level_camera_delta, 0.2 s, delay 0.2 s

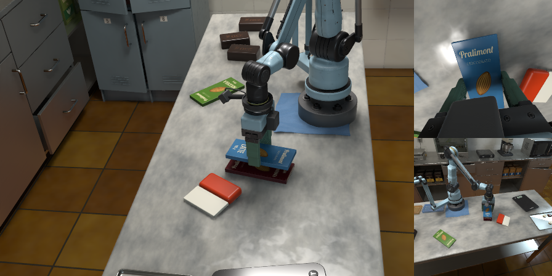R 52 802 1056, 0 100 1, -41 1 -91, 69. Camera 1757, -5 58 81, 100 9 0

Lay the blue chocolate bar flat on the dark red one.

R500507500500499500495
